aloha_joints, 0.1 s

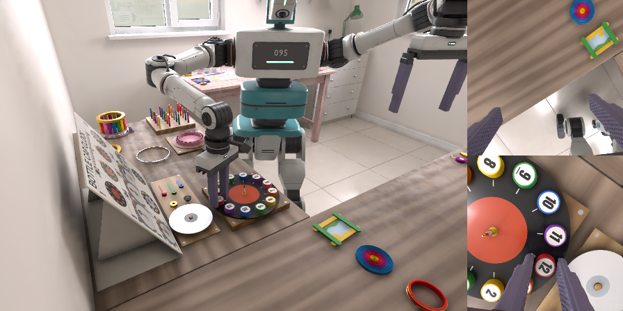R joints 86 34 -98 77 -91 80 -12, 547 -215 40, 0 0 -100, 81 -58 0, 34. L joints 126 40 -113 73 -65 100 -146, 520 301 316, 0 0 -100, 9 -100 0, 128. Torso joints 309. Base. Camera 1171 -182 537, -87 1 -49, 1 100 1
[2.207, 0.703, -1.975, 1.269, -1.129, 1.742, -2.547, 1.00, 1.506, 0.599, -1.709, 1.339, -1.585, 1.389, -0.201, 0.26, 0.309, 0.000, 0.000, 0.000]

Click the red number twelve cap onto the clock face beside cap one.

[2.207, 0.703, -1.975, 1.269, -1.128, 1.742, -2.547, 1.00, 1.520, 0.603, -1.703, 1.347, -1.579, 1.405, -0.198, 0.34, 0.309, 0.000, 0.000, 0.000]
